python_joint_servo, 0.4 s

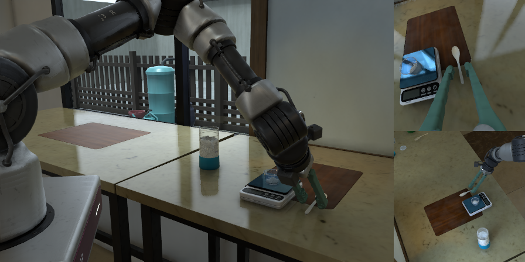R joints -49 64 -51 115 -53 -60 -125, 617 208 946, 49 44 -75, 67 -74 -1, 28. Torso joints 308. Camera 270 -488 1290, 12 96 -24, 99 -13 -2
arm.servo_j([-0.860, 1.116, -0.896, 2.006, -0.925, -1.053, -2.174])
arm.gripper.move(0.028)
torso.move(0.308)

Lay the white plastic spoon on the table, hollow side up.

arm.servo_j([-0.927, 0.919, -1.016, 2.043, -1.221, -0.976, -1.997])
arm.gripper.move(0.082)
